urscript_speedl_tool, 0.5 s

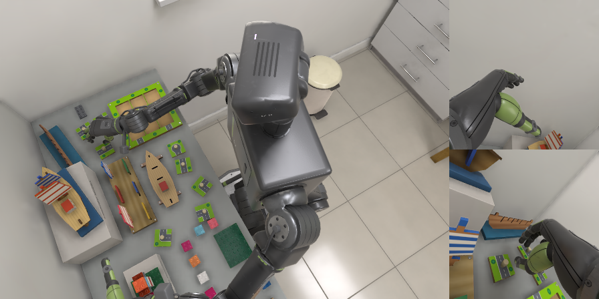R -473 1044 466, -42 91 -1, -91 -42 7, 29, tips 15 25 124, 23 69 125, 6 68 125, -10 40 66, -21 39 60. L -271 625 -25, -76 28 59, 65 26 72, 96, tips 15 12 123, 21 -106 124, 4 -106 125, -13 -107 122, -28 -104 102. Base. Camera 1136, 0 93 38, 100 0 0

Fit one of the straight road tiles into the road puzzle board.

speedl(in_tool([-0.001, -0.014, 0.050, 0.11, -0.05, -0.10]), a=5) # right
rq_move(178) # right
set_thumb([0.000, 0.000, 0.000]) # right
set_index([0.000, 0.000, 0.000]) # right
set_middle([0.000, 0.000, 0.000]) # right
set_ring([0.000, 0.000, 0.000]) # right
set_little([0.000, 0.000, 0.000]) # right
speedl(in_tool([0.000, 0.000, 0.000, 0.00, 0.00, 0.00]), a=5) # left
rq_move(0) # left
set_thumb([0.000, 0.000, 0.000]) # left
set_index([0.000, 0.000, 0.000]) # left
set_middle([0.000, 0.000, 0.000]) # left
set_ring([0.000, 0.000, 0.000]) # left
set_little([0.000, 0.000, 0.000]) # left
set_base([0.000, 0.000, 0.000])
